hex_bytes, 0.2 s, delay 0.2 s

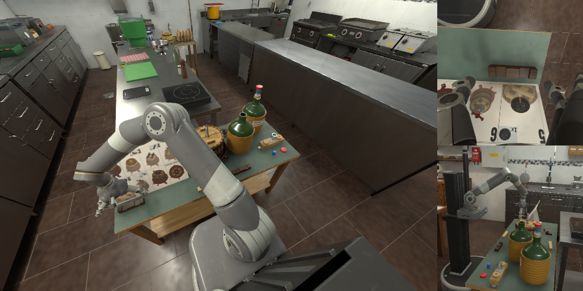R -474 752 288, 1 100 0, -91 1 -41, 146, tips 0 -86 176, 30 125 157, 0 84 178, -30 123 159. Base. Camera 834, 0 75 66, 100 0 0

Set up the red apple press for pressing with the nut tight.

80880F824800800800094800800800800800800800800800800800800800800800
